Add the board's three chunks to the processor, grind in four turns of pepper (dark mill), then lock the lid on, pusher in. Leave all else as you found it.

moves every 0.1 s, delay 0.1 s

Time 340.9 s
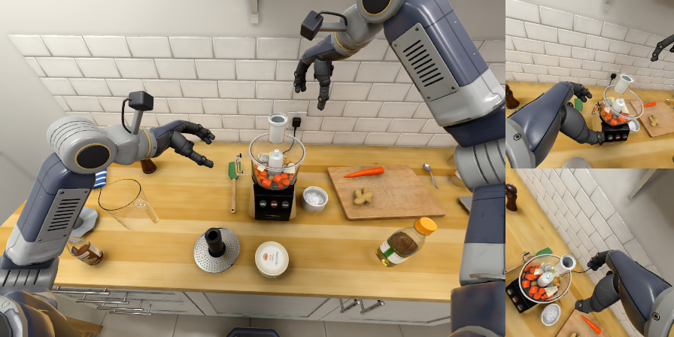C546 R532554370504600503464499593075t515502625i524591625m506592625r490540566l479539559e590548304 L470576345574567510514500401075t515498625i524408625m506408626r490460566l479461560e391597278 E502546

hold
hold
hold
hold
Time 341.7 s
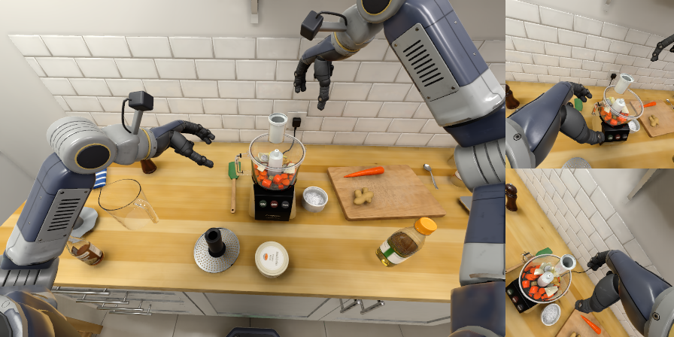C546 R532554370504600503464499593075t515502625i524591625m506592625r490540566l479539559e590548304 L470576345574567510514500401075t515498625i524408625m506408626r490460566l479461560e391597278 E502546

hold
hold
hold
hold
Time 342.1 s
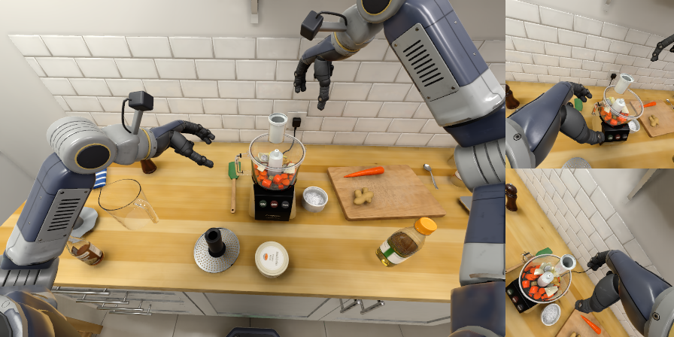C546 R532554370504600503464499593075t515502625i524591625m506592625r490540566l479539559e590548304 L470576345574567510514500401075t515498625i524408625m506408626r490460566l479461560e391597278 E502546

R505503492500504505500
R510508484500509511500
R517514475500514517500
R521518469500517521500
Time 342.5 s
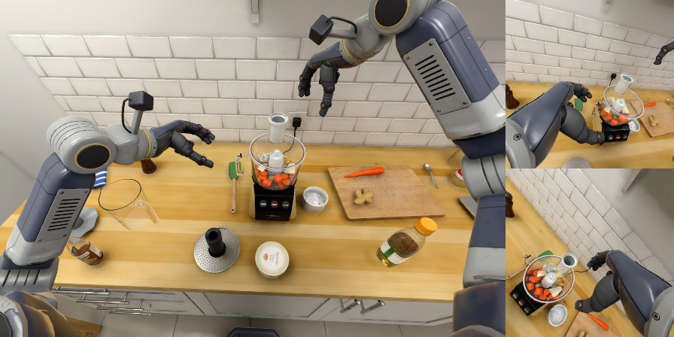C546 R534556365494600504473495596075t515502625i524591625m506592625r490540566l479539559e594552302 L470576345574567510514500401075t515498625i524408625m506408626r490460566l479461560e392597278 E502546

R523522465500519524500
R523523463500520525500e525554459 L502499499500499500500
R523523462500521526500e518557453 L509499504500494500500
R522523462499520526500e508560450 L518499510500487500500
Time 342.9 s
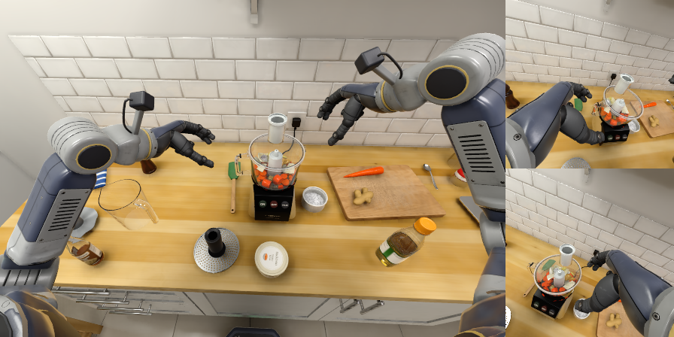C546 R541571346460591511505490599075t515502625i524591625m506592625r490540566l479539559e605579283 L469582341573567511515500401075t515498625i524408625m506408626r490460566l479461560e390603274 E502546

R521523464499519524500e498559449 L530499516500479501500
R519522467499518522500e489554450 L540498522500472501500
R515517474500514517500 L546497525500468500500
R510511482500509512500 L548496527500467500500
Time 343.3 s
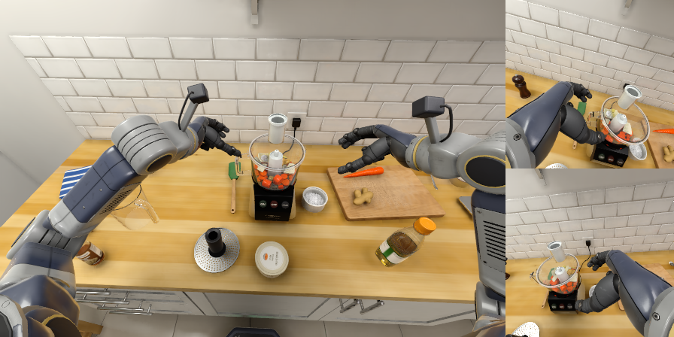C546 R558581334436572527535497593075t515502625i524591625m506592625r490540566l479539559e614606263 L492583353565568535547500412075t515498625i524408625m506408626r490460566l479461560e408597293 E502546

R505506490499504506500 L548495527501467500500e581468550
L547496526501467500500t500497500i500503500m500502500e583469535
L539498521501473500500t500494500m500503499
L529500517501480500500t500498500m500502500
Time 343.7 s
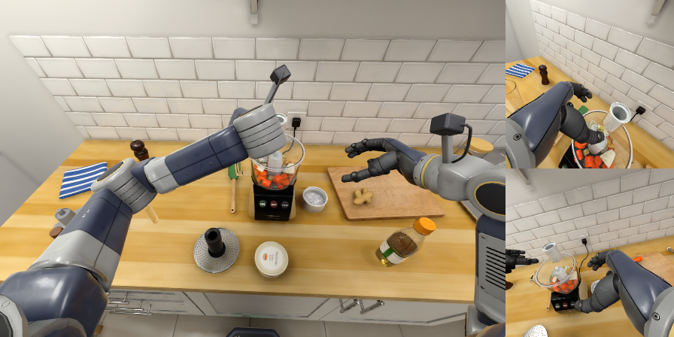C546 R551582329432567530541500591075t515502625i524591625m506592625r490540566l479539559e600613253 L503580363542567561583500444072t515497625i524409625m506409626r490460566l479461560e431582313 E502546

L518505513500488500500t500492500i500505500m500505500r500500499l500500499
L509509511500494500500t500501500i500501500m501500500r500500501l500499500
L505511511i500499500r500500501l500500501
L504513511m500498500l500500501
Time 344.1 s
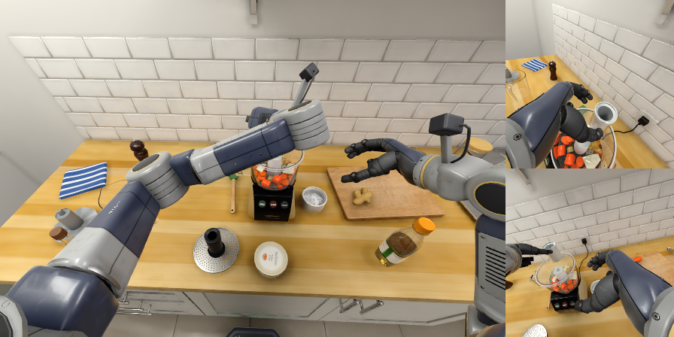C546 R550582329432567530541500591075t515502625i524591625m506592625r490540566l479539559e600613253 L510583370531567567591500458065t515493625i524413625m506412625r490460566l479461559e448579314 E502546

L504513510
L504513510
L504512510e503501500
L504511508
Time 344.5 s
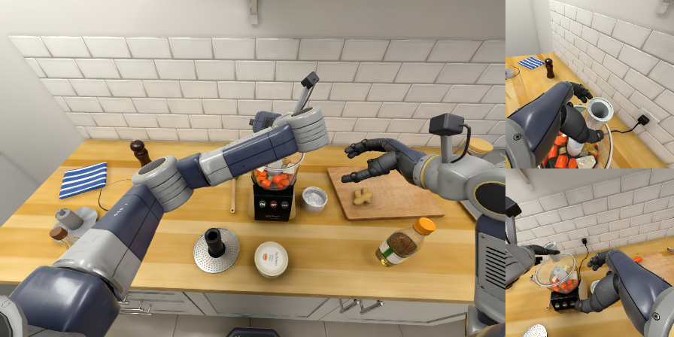C546 R551582329432567530541500591075t515502625i524591625m506592625r490540566l479539559e600613253 L512589375531567567591500458069t515495625i524411625m506411625r490460567l478461560e450581313 E502546

L501506504
L499501501
hold
hold
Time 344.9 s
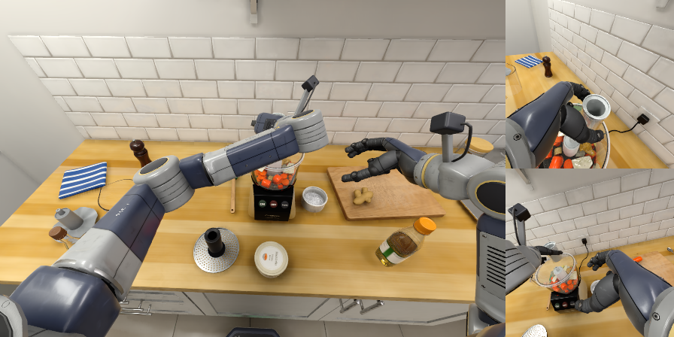C546 R551580333432567530540500592075t515502625i524591625m506592625r490540566l479539559e601610257 L513589381530567567591500458069t515495625i524411625m506411625r490460567l478461560e452579317 E502546

hold
hold
R498499499
R497499499
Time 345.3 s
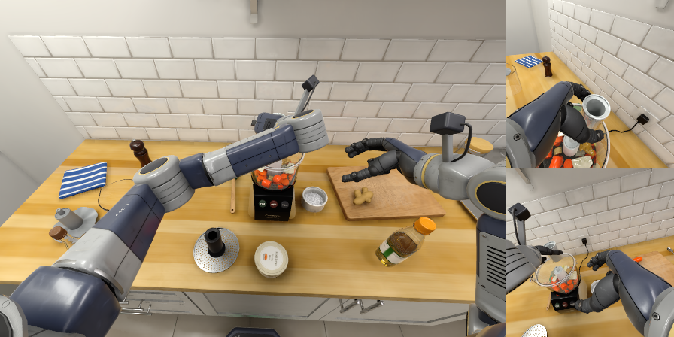C546 R551580333432567530540500592075t515502625i524591625m506592625r490540566l479539559e601610257 L514589381531567567591500458069t515495625i524411625m506411625r490460567l478461560e452579317 E502546

hold
hold
hold
hold
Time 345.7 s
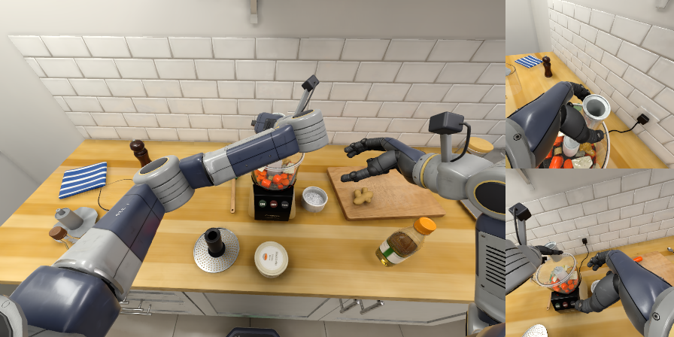C546 R551580333432567530540500592075t515502625i524591625m506592625r490540566l479539559e601610257 L514589381531567567591500458069t515495625i524411625m506411625r490460567l478461560e452579317 E502546

hold
hold
hold
hold
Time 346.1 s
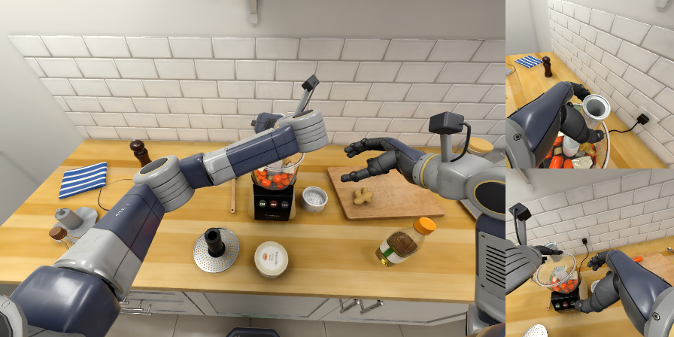C546 R551580333432567530540500592075t515502625i524591625m506592625r490540566l479539559e601610257 L514589381531567567591500458069t515495625i524411625m506411625r490460567l478461560e452579317 E502546

hold
hold
hold
hold
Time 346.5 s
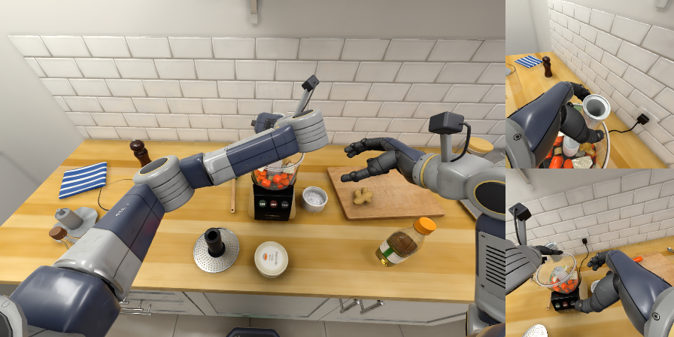C546 R551580333432567530540500592075t515502625i524591625m506592625r490540566l479539559e601610257 L514589381531567567591500458069t515495625i524411625m506411625r490460567l478461560e452579317 E502546

hold
hold
hold
hold
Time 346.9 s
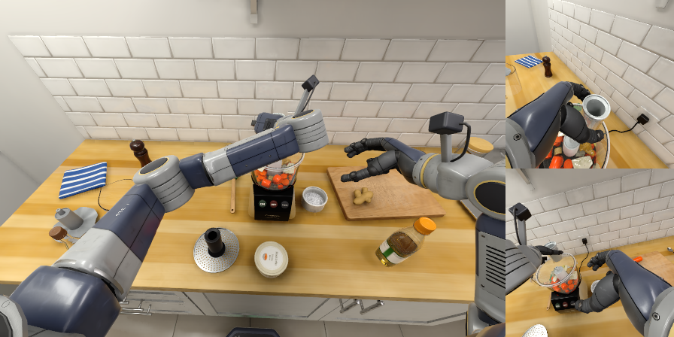C546 R551580333432567530540500592075t515502625i524591625m506592625r490540566l479539559e601610257 L514589381531567567591500458069t515495625i524411625m506411625r490460567l478461560e452579317 E502546

hold
hold
hold
hold
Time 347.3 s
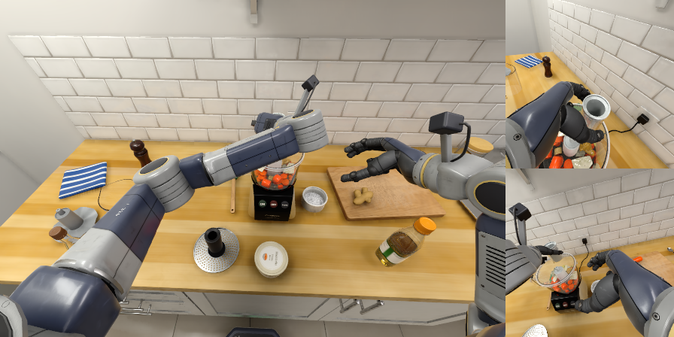C546 R551580333432567530540500592075t515502625i524591625m506592625r490540566l479539559e601610257 L514589381531567567591500458069t515495625i524411625m506411625r490460567l478461560e452579317 E502546

hold
hold
hold
hold
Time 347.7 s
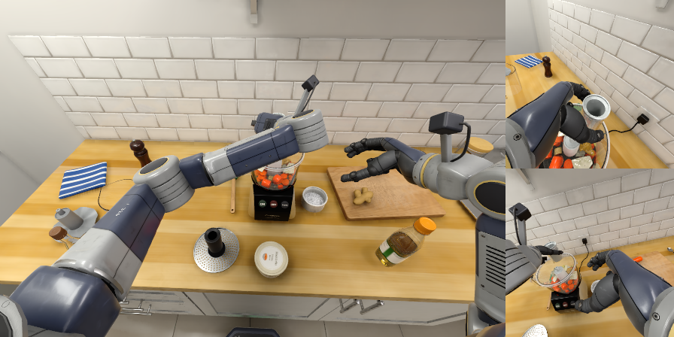C546 R551580333432567530540500592075t515502625i524591625m506592625r490540566l479539559e601610257 L514589381531567567591500458069t515495625i524411625m506411625r490460567l478461560e452579317 E502546

hold
hold
hold
hold
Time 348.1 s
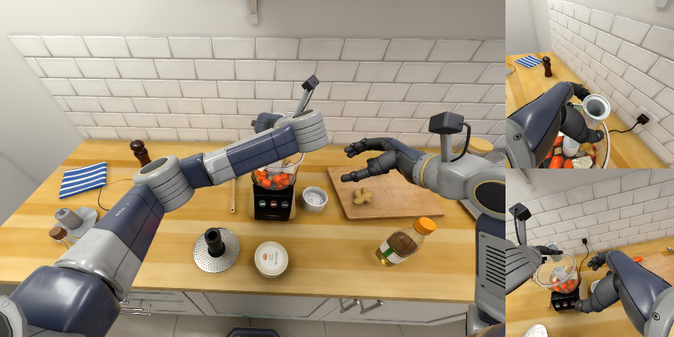C546 R551580333432567530540500592075t515502625i524591625m506592625r490540566l479539559e601610257 L514589381531567567591500458069t515495625i524411625m506411625r490460567l478461560e452579317 E502546

hold
hold
hold
hold
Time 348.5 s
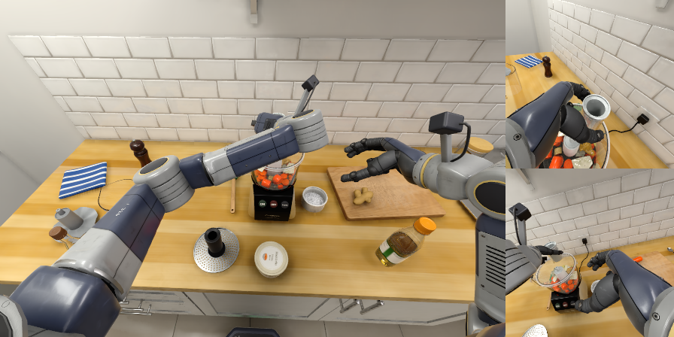C546 R551580333432567530540500592075t515502625i524591625m506592625r490540566l479539559e601610257 L514589381531567567591500458069t515495625i524411625m506411625r490460567l478461560e452579317 E502546

hold
hold
hold
hold
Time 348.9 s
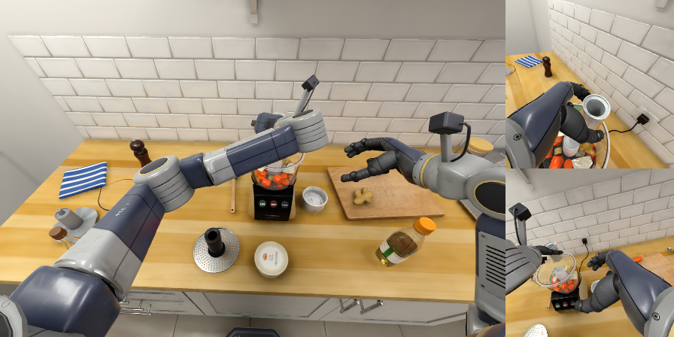C546 R551580333432567530540500592075t515502625i524591625m506592625r490540566l479539559e601610257 L514589381531567567591500458069t515495625i524411625m506411625r490460567l478461560e452579317 E502546

hold
hold
hold
hold
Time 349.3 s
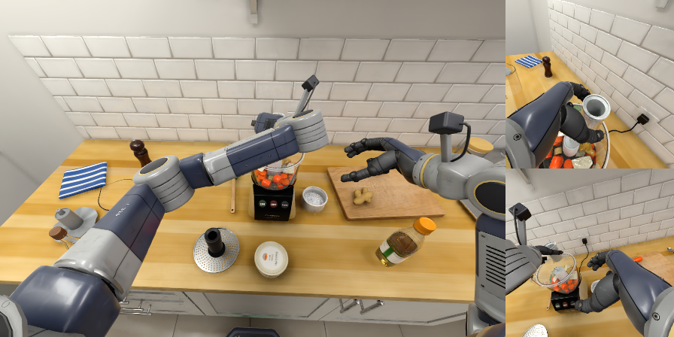C546 R551580333432567530540500592075t515502625i524591625m506592625r490540566l479539559e601610257 L514589381531567567591500458069t515495625i524411625m506411625r490460567l478461560e452579317 E502546

hold
hold
hold
hold
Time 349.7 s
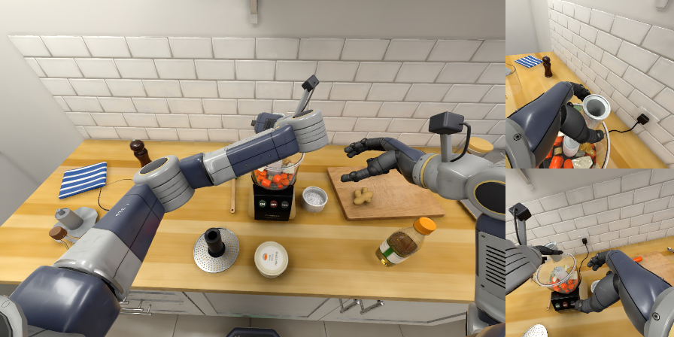C546 R551580333432567530540500592075t515502625i524591625m506592625r490540566l479539559e601610257 L514589381531567567591500458069t515495625i524411625m506411625r490460567l478461560e452579317 E502546

hold
hold
hold
hold
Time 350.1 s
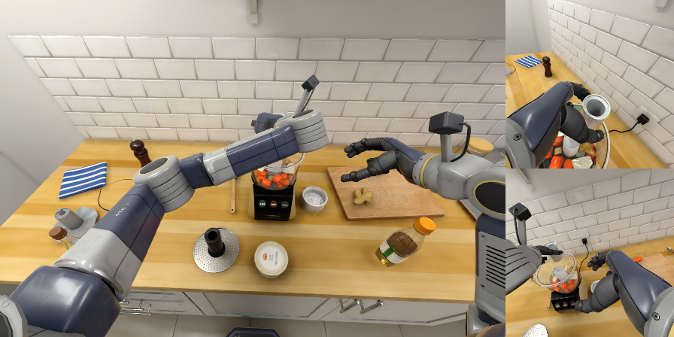C546 R551580333432567530540500592075t515502625i524591625m506592625r490540566l479539559e601610257 L514589381531567567591500458069t515495625i524411625m506411625r490460567l478461560e452579317 E502546

hold
hold
hold
hold
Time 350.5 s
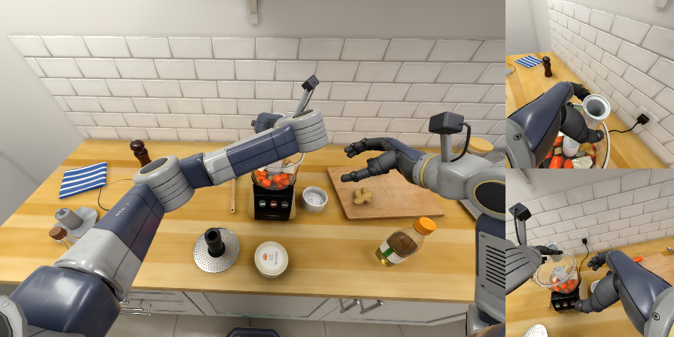C546 R551580333432567530540500592075t515502625i524591625m506592625r490540566l479539559e601610257 L514589381531567567591500458069t515495625i524411625m506411625r490460567l478461560e452579317 E502546

hold
hold
hold
hold
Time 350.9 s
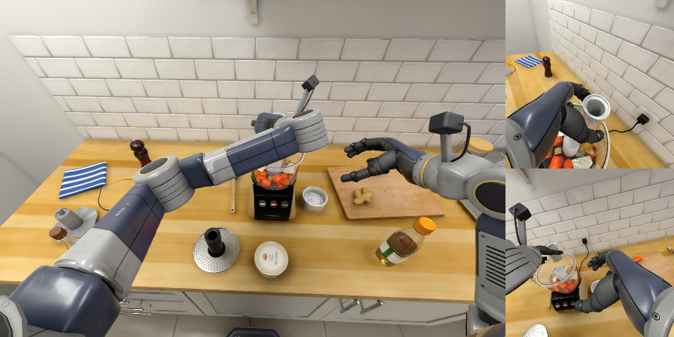C546 R551580333432567530540500592075t515502625i524591625m506592625r490540566l479539559e601610257 L514589381531567567591500458069t515495625i524411625m506411625r490460567l478461560e452579317 E502546

hold
hold
hold
hold
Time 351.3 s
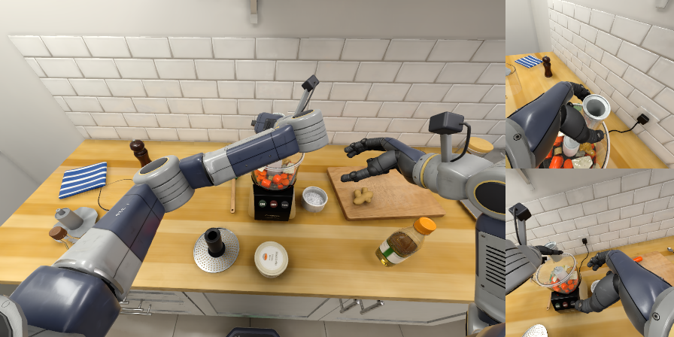C546 R551580333432567530540500592075t515502625i524591625m506592625r490540566l479539559e601610257 L514589381531567567591500458069t515495625i524411625m506411625r490460567l478461560e452579317 E502546

L499500499t500499500i500501500m500501500r500500499l500500499
Lt500492500i500504500m500504500r500500498l500500498
L499500499t500493500i500507500m500507500r500500499l501500500
Lt500489500i500512500m500512500
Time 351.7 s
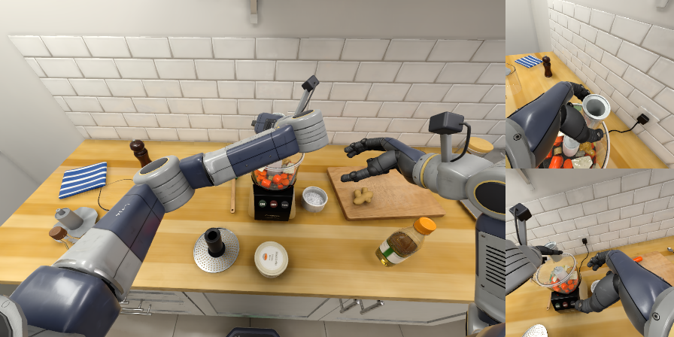C546 R551580333432567530540500592075t515502625i524591625m506592625r490540566l479539559e601610257 L514589381531567567591500458062t515491625i524414625m506413625r490460565l478461559e452579317 E502546

Lt500490500i500512500m500512500r500500501
Lt500490500i500512500m500512500
Lt500495499i500502499m500502499l500500499
Lt501483497i499506499m500506498r500500497l500500498
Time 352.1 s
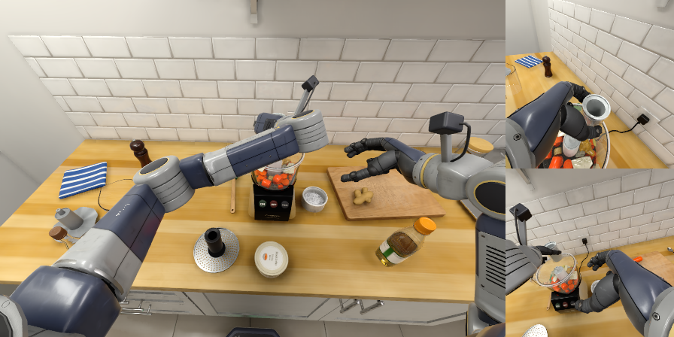C546 R550580333432567530540500592075t515502625i524591625m506592625r490540566l479539559e601610257 L513589381530567567591500459048t515486625i524423626m506423626r490460566l479461560e452579317 E502546

Lt502471493i498511498m500510496l500500497
Li498513498m500512497r500500497
L499499499500501500500t502471493i498517497m500516496r500500497l501499497
L499499499500503499500r500500497
